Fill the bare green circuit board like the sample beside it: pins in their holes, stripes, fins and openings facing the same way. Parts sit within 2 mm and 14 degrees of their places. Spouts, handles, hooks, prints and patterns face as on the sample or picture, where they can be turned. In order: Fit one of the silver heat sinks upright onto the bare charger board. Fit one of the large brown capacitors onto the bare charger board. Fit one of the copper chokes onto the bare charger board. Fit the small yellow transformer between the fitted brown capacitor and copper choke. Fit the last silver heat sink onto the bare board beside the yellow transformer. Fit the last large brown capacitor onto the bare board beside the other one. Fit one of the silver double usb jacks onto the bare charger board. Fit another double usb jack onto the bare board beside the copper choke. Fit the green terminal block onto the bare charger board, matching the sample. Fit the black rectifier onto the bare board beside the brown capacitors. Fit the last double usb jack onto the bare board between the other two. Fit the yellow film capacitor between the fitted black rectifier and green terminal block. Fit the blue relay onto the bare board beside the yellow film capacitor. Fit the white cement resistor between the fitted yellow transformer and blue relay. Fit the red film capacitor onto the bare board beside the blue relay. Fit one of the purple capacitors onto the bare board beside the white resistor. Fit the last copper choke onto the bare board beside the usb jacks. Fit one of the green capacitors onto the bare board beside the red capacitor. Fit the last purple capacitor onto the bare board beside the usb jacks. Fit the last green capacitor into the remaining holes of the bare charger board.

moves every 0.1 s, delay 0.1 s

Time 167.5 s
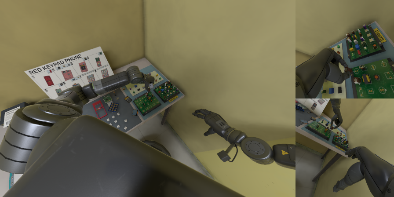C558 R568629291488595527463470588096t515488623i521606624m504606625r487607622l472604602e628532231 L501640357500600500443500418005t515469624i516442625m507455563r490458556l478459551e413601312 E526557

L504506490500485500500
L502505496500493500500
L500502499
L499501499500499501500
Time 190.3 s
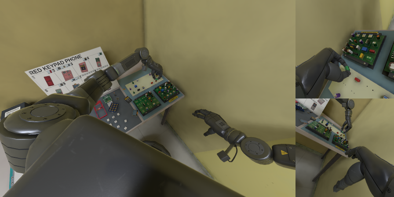C558 R568630290488595527463470588096t515488623i521606624m504606625r487607622l472604602e628532231 L514639381500600500400500508002t515465625i516440625m507456564r490459557l478459552e438590330 E526557

L481499477499536500500
L482499477500536500500
L482499477500536500500r499498499
L482500476499536501500
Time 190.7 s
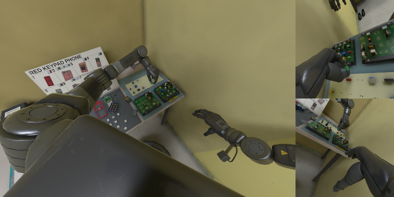C558 R568630290488595527463470588096t515488623i521606624m504606625r487607622l472604602e628532231 L506639372501600501420500559003t515465625i516440625m507455563r490458556l478458551e439589330 E526557

L482500476499536501500
L481499476500537501500
L481499477500537501500e499494503
L481499477500537501500e495488506
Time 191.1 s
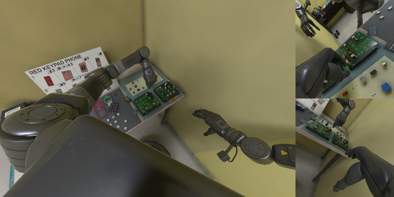C558 R568630290488595527463470588096t515488623i521606624m504606625r487607622l472604602e628532231 L498639362501600501463500593003t515465625i516440625m507455563r489457556l478458551e439588331 E526557

L481499477499536501500e493482508
L481499477499536501500e491479508
L481499477500536500500e491478508
L481499477500536500500e492477507
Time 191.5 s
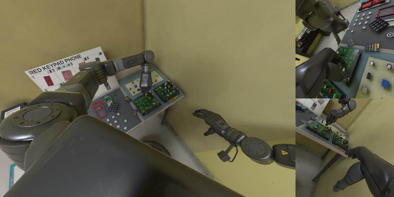C558 R568629290488595527463470588096t515488623i521606624m504606625r487607622l472604602e628532231 L490639352500600500517500599003t515465625i516440625m507455563r489457556l478458551e436581334 E526557

L481499477500536501500e494475507
L482502477500535501500e495476506
L483505478500533500500e495485503
L485509482499527500500e496496500
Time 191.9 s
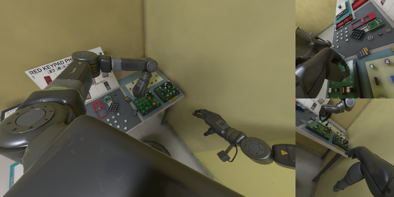C558 R568630291488595527463470588096t515488623i521606624m504606625r487607622l472604602e628532231 L481640341501600500570499572003t515465625i516440625m507455563r489457556l478458551e431569337 E526557

L489513487499521501500e499500500
L494511493500512501500e504498502
L498506497e503496502
Le501497501
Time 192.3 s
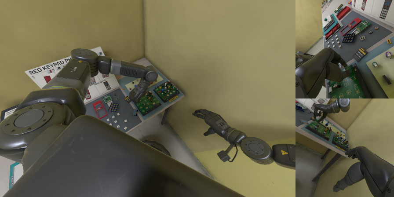C558 R568630291488595527463470588096t515488623i521606624m504606625r487607622l472604602e628532231 L478645337500600500583500556003t515465625i516440625m507455563r489457556l478458551e432569337 E526557

L500500499
hold
hold
L500500500500499499500
L501500500500498499500
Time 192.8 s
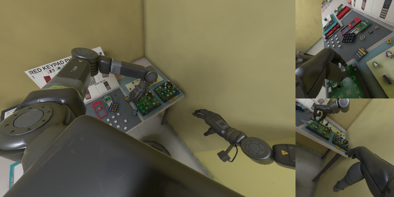C558 R568630291488595527463470588096t515488623i521606624m504606625r487607622l472604602e628532231 L478645337500600500582500557003t515465625i516440625m507455563r489457556l478458551e432568338 E526557

L500501499500498500500
L500503499
L500505500
L500505500
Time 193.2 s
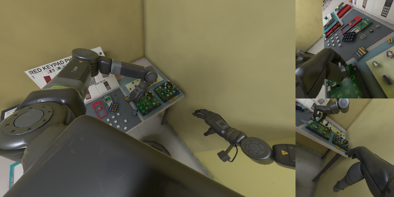C558 R568630291488595527463470588096t515488623i521606624m504606625r487607622l472604602e628532231 L478647337500600500581500558003t515465625i516440625m507455563r489457556l478458551e432569337 E526557

hold
hold
L499499499t502492498i501508498
Lt500497499i500503499
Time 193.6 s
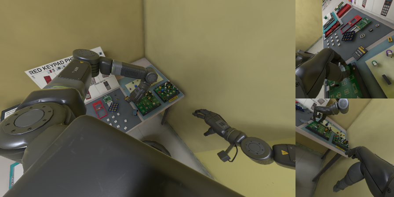C558 R568630291488595527463470588096t515488623i521606624m504606625r487607622l472604602e628532231 L478647337500600500581500558003t515465625i516440625m507455563r489457556l478458551e433569338 E526557

Lt500501500i500499500
Lt500501500i500499500
L500498499t500502500i500498500
L500496499t500502500i500498500
